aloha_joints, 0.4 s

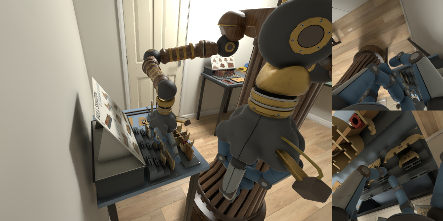R joints 27 80 -98 110 76 -92 77, 576 -26 131, 1 -11 -99, 99 14 -1, 12, tips 0 -16 179, 146 0 158, 0 16 179, -146 0 157. L joints 73 93 -79 115 98 -99 -117, 581 412 356, -1 0 -100, 94 35 -1, 7, tips 0 19 169, -25 0 113, -1 -7 177, 15 0 151. Torso joints 381. Base. Camera 812 544 645, -36 -80 -49, -92 39 4
[1.271, 1.629, -1.373, 2.002, 1.706, -1.731, -2.040, 0.03, 0.000, 0.019, 0.169, -0.025, 0.000, 0.113, -0.001, -0.007, 0.177, 0.015, 0.000, 0.151, 0.465, 1.390, -1.715, 1.924, 1.328, -1.611, 1.342, 0.06, 0.000, -0.016, 0.179, 0.146, 0.000, 0.158, 0.000, 0.016, 0.179, -0.146, 0.000, 0.157, 0.381, 0.000, 0.000, 0.000]

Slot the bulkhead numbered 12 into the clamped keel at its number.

[1.271, 1.628, -1.374, 2.004, 1.705, -1.730, -2.038, 0.02, 0.000, 0.016, 0.166, -0.026, 0.000, 0.113, 0.000, -0.008, 0.177, 0.018, 0.000, 0.149, 0.390, 1.358, -1.704, 1.829, 1.316, -1.605, 1.457, 0.06, 0.000, -0.016, 0.179, 0.146, 0.000, 0.158, 0.000, 0.015, 0.178, -0.145, 0.000, 0.157, 0.382, 0.000, 0.000, 0.000]
